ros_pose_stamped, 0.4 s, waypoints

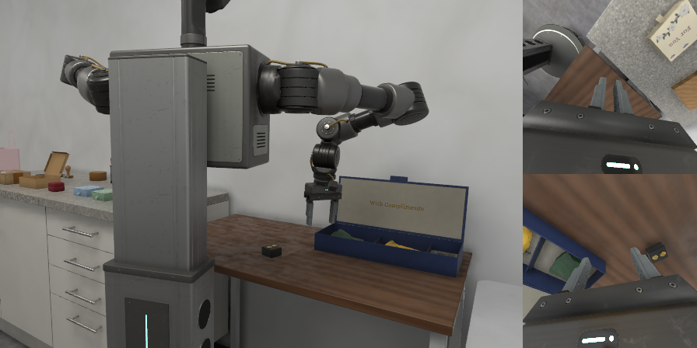R 365 -286 128, 6 6 -100, -62 79 1, 72. L 410 370 253, 0 0 -100, 96 26 0, 15. Base. Camera -836 -440 420, 95 28 -12, 28 -96 2
right_pose: {position: {x: 0.3651, y: -0.2865, z: 0.1283}, orientation: {x: -0.326, y: 0.944, z: 0.017, w: 0.035}}
right_gripper: {position: 0.0719}
left_pose: {position: {x: 0.4102, y: 0.3698, z: 0.2527}, orientation: {x: -0.607, y: -0.795, z: 0.001, w: 0.001}}
left_gripper: {position: 0.0148}
base: {forward: 0.0000, left: 0.0000, turn_left: 0.000}

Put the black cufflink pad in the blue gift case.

right_pose: {position: {x: 0.3506, y: -0.1331, z: 0.0914}, orientation: {x: -0.475, y: 0.878, z: 0.026, w: 0.048}}
left_pose: {position: {x: 0.4101, y: 0.3696, z: 0.2529}, orientation: {x: -0.607, y: -0.795, z: 0.001, w: 0.001}}
